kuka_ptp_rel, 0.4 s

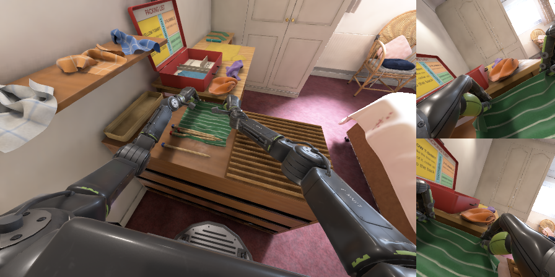R joints 66 0 -80 43 -17 -29 109, 747 59 756, 58 35 -74, 80 -8 59, 0, tips 14 42 125, 21 51 126, 4 49 126, -12 47 122, -27 49 109. L joints 48 17 -20 51 55 -24 -20, 764 225 756, 56 -25 -79, -80 9 -59, 0, tips 14 -41 125, 22 -51 126, 4 -50 125, -13 -47 122, -27 -49 109. Torso joints 270. Base. Head 12 50. Camera 99 17 1234, 63 13 -77, 21 -98 0

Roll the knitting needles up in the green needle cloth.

R: PTP_REL {A1 0.06, A2 0.32, A3 -0.03, A4 0.67, A5 0.39, A6 -0.32, A7 -0.34}
